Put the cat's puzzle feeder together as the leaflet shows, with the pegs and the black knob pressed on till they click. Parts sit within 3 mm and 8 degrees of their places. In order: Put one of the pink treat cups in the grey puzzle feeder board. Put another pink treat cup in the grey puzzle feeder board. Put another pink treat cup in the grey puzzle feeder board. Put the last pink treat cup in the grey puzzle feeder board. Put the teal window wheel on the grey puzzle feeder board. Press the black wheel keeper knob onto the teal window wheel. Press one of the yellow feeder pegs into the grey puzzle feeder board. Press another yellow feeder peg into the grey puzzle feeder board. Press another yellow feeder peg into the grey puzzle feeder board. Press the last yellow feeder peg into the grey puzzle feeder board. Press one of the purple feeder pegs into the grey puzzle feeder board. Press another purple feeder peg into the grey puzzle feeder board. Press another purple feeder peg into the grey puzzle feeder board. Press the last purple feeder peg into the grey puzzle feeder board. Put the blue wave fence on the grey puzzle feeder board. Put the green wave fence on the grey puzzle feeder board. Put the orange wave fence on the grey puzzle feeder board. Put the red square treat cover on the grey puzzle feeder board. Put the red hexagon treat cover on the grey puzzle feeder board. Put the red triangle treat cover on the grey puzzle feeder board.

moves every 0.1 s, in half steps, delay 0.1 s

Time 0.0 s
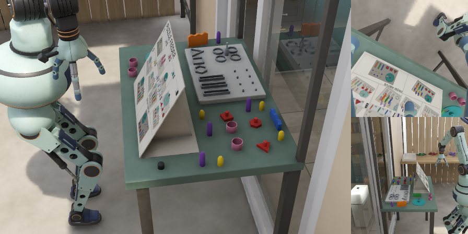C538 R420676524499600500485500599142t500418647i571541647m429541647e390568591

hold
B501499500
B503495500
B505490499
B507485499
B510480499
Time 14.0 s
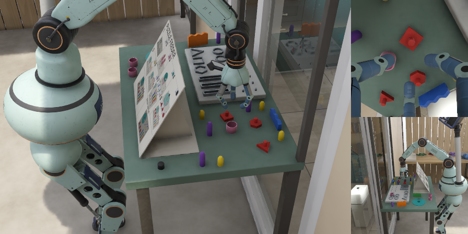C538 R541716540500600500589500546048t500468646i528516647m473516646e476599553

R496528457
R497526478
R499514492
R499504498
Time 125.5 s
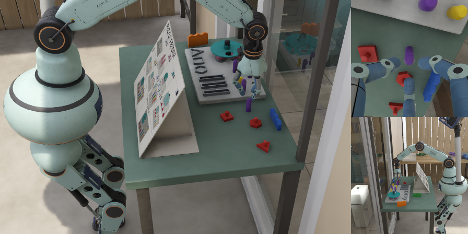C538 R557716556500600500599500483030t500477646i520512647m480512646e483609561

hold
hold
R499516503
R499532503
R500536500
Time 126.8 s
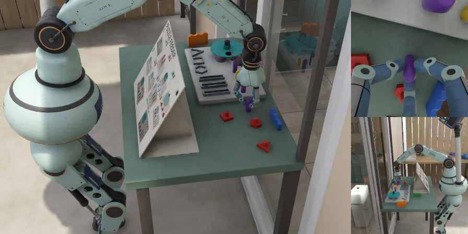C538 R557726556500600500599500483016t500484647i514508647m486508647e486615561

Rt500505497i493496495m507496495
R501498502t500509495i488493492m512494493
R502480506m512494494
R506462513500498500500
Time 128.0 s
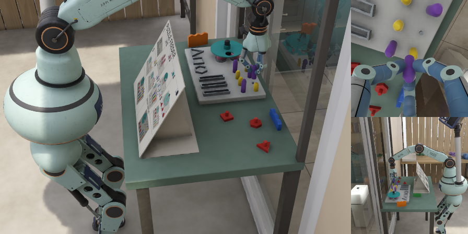C538 R564708582499600499600500496013t500485646i512507646m487507646e485614574

R506540530
R504532511502498499500
R501518502
hold
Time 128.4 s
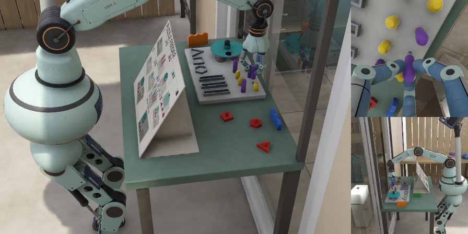C538 R566716590499600499600501500013t500485646i512507646m487507646e487620578

hold
hold
R501506502499500498500t500511495i485492492m514491492
R501512504497500499500t500519489i475487483m523486483
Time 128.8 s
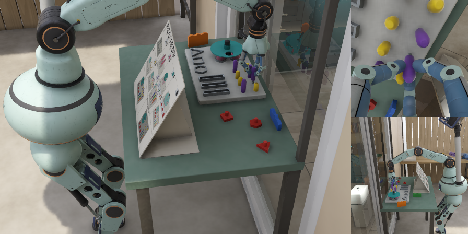C538 R566716590500600500600500500013t500485646i512507646m487507646e487620578

R501516502t500525484i469483475m530482476
R502516499
R500516500m530483476
R500518500
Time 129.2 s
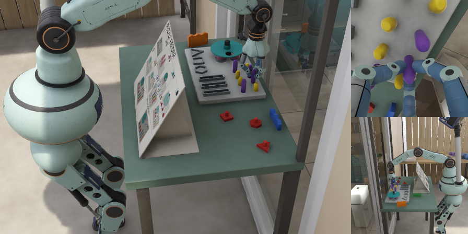C538 R566720590500600499600500500011t500487645i511506646m488507645e488622578

R500520500t500523486
R500524500
hold
hold
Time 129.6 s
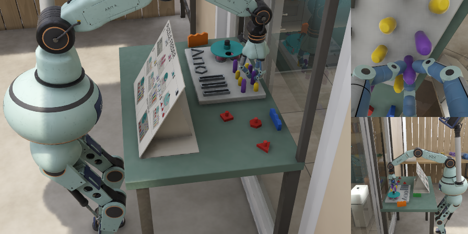C538 R566721590500600499600500500011t500487645i511506645m488507645e488623578

R500506500
R500498500
R500498500
R500498500
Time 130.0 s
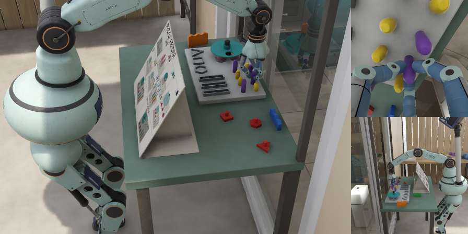C538 R566721590500600499600500500011t500487645i511506645m488507645e488623578

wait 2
Rt500513494i483490490m517490490
Rt500501500i499500500m501500500
Rt500498500i502501500m498501500
Rt500496499i503502499m497502499
Rm498501499
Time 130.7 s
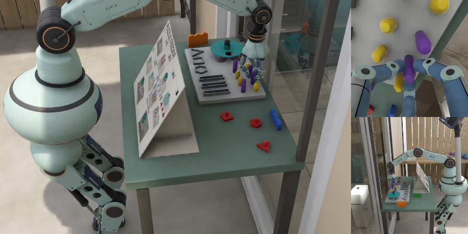C538 R566721590500600499600500500015t500484646i513507646m486508646e488623578

hold
Rt500499501i503502501m498501501
R500500500t500498501i503502501m498501501
Rt500498501i503502501m498501501
Rt500498501
hold
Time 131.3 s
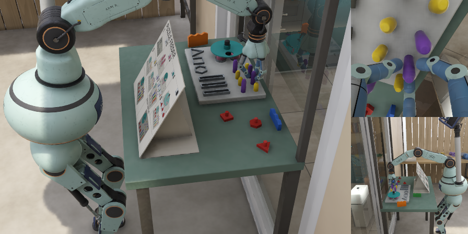C538 R566721590500600499600500500025t500480646i518510646m483510646e488623578

Rm499501500
hold
R500490500
R500472500
R502460495t500497500i503502500m497502500
R505458484500498500500
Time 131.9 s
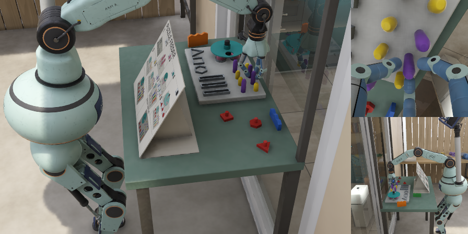C538 R566718590500600499600500500026t500479647i518510646m482511646e488621578

R512468462501496497500m498501500
R518488435501494497500t500499500
R522502416501494497500
R521508406499494498500
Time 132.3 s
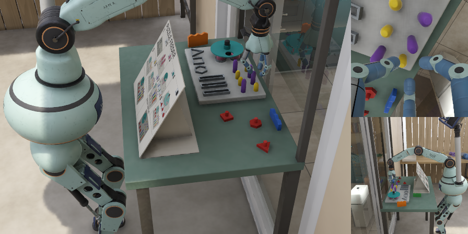C538 R568712582501600499600499503033t500476647i521512646m479512646e487618574

R518512403499494496500
R517518401501492496500
R518520405501492497500
R521520406499494498500
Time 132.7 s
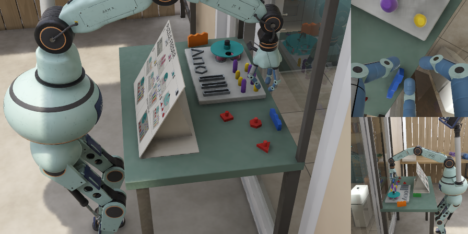C538 R572714561504600500600496508033t500476647i521512646m479512646e489622563

R522516416499494498500
R527514430500494500500
R521518450498496501500
R514524472
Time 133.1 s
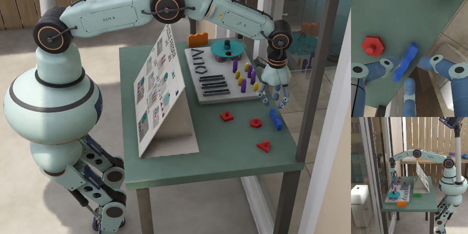C538 R577718543504600501599496513033t500476647i521512646m479512646e492633554

R509518489
R503508497
hold
hold
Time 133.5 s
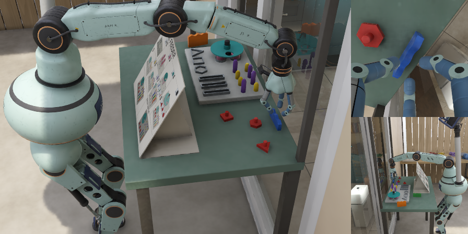C538 R579722539504600500599496514033t500476647i521512646m479512646e493640552

hold
R500514500
R500526500
R500528500
